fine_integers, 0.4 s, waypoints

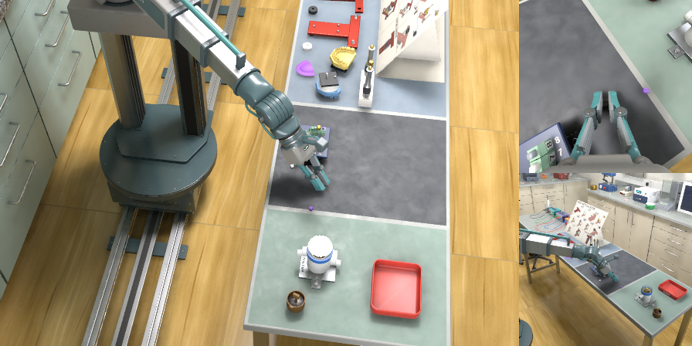R 545 621 880, 30 56 -77, 88 -47 0, 10. Base. Camera 1635 642 2367, -59 -10 -80, -15 99 -1
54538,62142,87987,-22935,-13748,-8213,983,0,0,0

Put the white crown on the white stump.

54480,62060,89286,-22996,-13789,-8108,731,-19,5,1
